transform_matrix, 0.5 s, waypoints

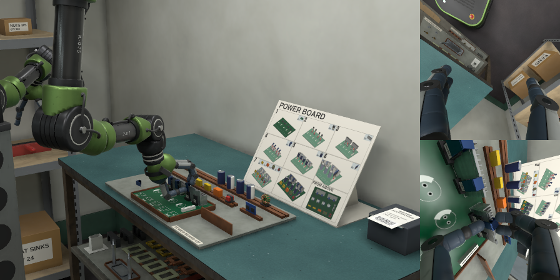R 438 -206 64, 72 -30 -63, 57 -27 77, 16, tips 0 -17 129, 12 17 130, -12 16 130. L 324 412 175, 0 0 -100, -35 94 0, 126, tips 0 75 145, 12 -74 147, -12 -74 147. Base. Camera -685 -1256 654, 73 63 -28, 65 -76 0
right matrix: 0.400 0.573 0.715 0.438 0.916 -0.270 -0.296 -0.206 0.023 0.774 -0.633 0.064; gripper: 0.016; thumb: 0.000 -0.017 0.129; index: 0.012 0.017 0.130; middle: -0.012 0.016 0.130
left matrix: -0.938 -0.345 0.001 0.324 -0.345 0.938 0.001 0.412 -0.002 0.001 -1.000 0.175; gripper: 0.126; thumb: 0.000 0.075 0.145; index: 0.012 -0.074 0.147; middle: -0.012 -0.074 0.147
base: 0.000 0.000 0.000

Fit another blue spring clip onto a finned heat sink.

right matrix: 0.402 0.576 0.712 0.438 0.916 -0.265 -0.302 -0.207 0.015 0.773 -0.634 0.058; gripper: 0.001; thumb: 0.000 -0.014 0.128; index: 0.012 0.012 0.129; middle: -0.012 0.015 0.130
left matrix: -0.938 -0.345 0.002 0.324 -0.345 0.938 0.001 0.412 -0.002 0.001 -1.000 0.175
